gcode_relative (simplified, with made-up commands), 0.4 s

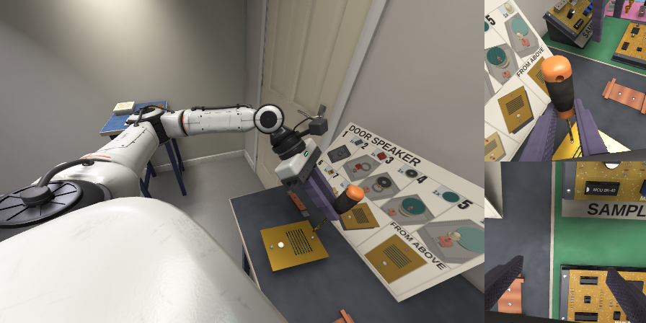R 345 -225 129, 0 0 -100, -51 -86 0, 128. L 439 85 189, 14 -72 -68, -98 -20 0, 26. Base. Camera 129 63 514, 53 58 -62, 73 -68 0

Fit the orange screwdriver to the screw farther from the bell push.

T1 G91 G1 X0.0 Y0.0 Z0.0 A0.0 B0.0 C0.0 S128.0
T2 G91 G1 X-1.1 Y12.4 Z-13.7 A-8.2 B-1.9 C4.6 S0.0
